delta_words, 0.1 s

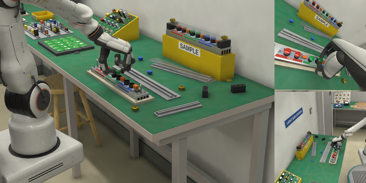R -91 634 1652, 3 100 1, 96 -3 28, 7, tips 25 46 154, 25 85 156, 9 64 89, -14 61 80, -31 60 72. Base. Camera 688, -1 39 92, 100 3 0

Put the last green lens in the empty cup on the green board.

R down 1 away 1 tipaway 0 close 7t501505498i501494498m500500500r500500500l501500500 B500500500
